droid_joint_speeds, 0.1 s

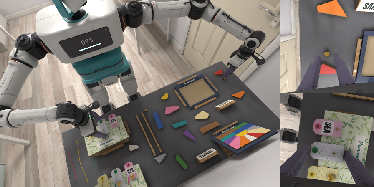R joints 77 39 -81 112 -96 86 158, 407 -102 895, -1 16 -99, 100 6 0, 92. L joints 72 80 -83 55 94 -80 -10, 375 690 854, 0 0 -100, 27 -96 0, 34. Torso joints 361. Base. Camera 680 73 1598, -47 10 -88, 36 93 -9

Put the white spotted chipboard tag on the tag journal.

[0.21, -0.19, -0.03, -0.02, 0.02, 0.31, 0.20, 0.22, -0.01, 0.00, 0.00, -0.02, 0.01, 0.01, -0.02, 0.73, 0.001, 0.000, 0.000, 0.00]
